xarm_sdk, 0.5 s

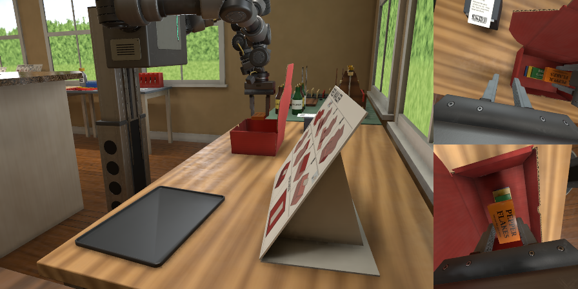R 482 24 932, 0 0 -100, -100 3 0, 46. L 448 199 1009, 34 -1 -94, -3 -100 0, 30. Base. Camera 686 -1199 1146, -29 92 -26, 96 29 -3
right.set_servo_cartesian([481.7, 24.1, 932.4, -179.7, -0.1, -91.4])
right.set_gripper_position(354)
left.set_servo_cartesian([448.2, 198.7, 1009.3, 180.0, -19.9, -1.4])
left.set_gripper_position(232)
base.move(0.0, 0.0, 0.0)

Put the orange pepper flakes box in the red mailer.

right.set_servo_cartesian([481.6, 25.5, 887.6, -179.7, -0.1, -91.5])
right.set_gripper_position(277)
left.set_servo_cartesian([448.2, 198.8, 1009.2, 180.0, -19.9, -1.4])
base.move(0.0, -0.2, 0.0)
